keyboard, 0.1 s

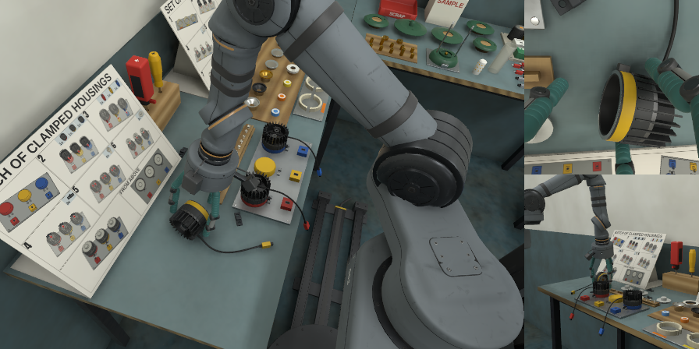R -83 690 424, -20 98 -9, 48 2 -88, 93. Base. Camera 1521, 8 78 62, 99 -10 0

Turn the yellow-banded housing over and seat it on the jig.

> r1 i3 e1 l2
